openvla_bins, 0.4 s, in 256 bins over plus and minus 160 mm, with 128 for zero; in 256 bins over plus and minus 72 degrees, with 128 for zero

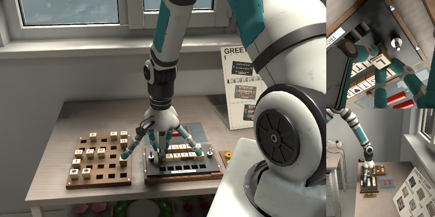R -6 122 927, 0 88 48, -7 -48 88, 24, tips 0 -19 147, 107 -35 135, 12 16 147, -12 16 147, -106 -34 135. Base. Camera 1350, -1 -88 -48

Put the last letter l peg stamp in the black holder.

128 141 135 128 126 127 31 128 128 128 128 128 128 128 128 128 128 128 128 128 128 128 128 128 128
